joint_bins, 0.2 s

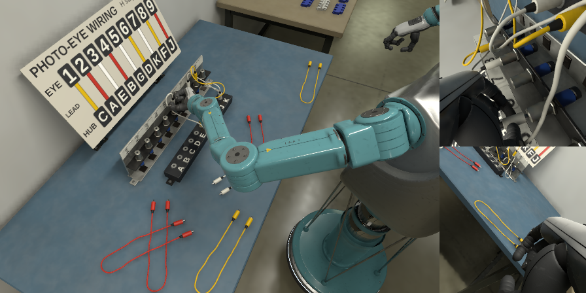R joints 51 90 -48 125 97 -51 -14, 387 -321 192, 0 0 -100, 70 72 0, 14, tips 17 26 106, 17 67 108, 6 44 74. L joints 53 63 -64 82 -2 -26 9, 633 504 123, 59 69 -42, -76 65 0, 0, tips 15 -36 105, 19 -57 108, 6 -45 62. Torso joints 350. Base. Camera -135 737 909, 52 -29 -80, -50 -87 0

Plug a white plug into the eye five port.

128 128 128 128 128 128 128 37 128 128 128 128 128 128 128 128 128 126 127 129 127 125 129 130 0 128 128 128 128 128 128 128 128 128 128 128 128 128
